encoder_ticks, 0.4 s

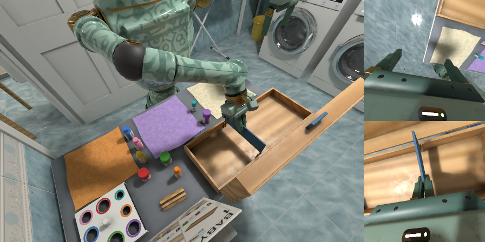R joints 106 -2 -115 74 -124 73 -117, 591 46 894, 43 1 -90, 1 -100 -1, 4. L joints 5 133 1 118 151 -80 45, 387 386 1072, 0 0 -100, 0 -100 0, 110. Torso joints 285. Base. Camera 771 -288 1422, -52 27 -81, 56 83 -8
3250,2023,740,2884,642,2873,713,4,2104,3562,2058,3393,3762,1138,2565,110,285,0,0,2048

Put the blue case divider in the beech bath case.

3240,2020,735,2879,636,2866,720,0,2104,3562,2059,3393,3762,1138,2565,110,285,0,0,2048
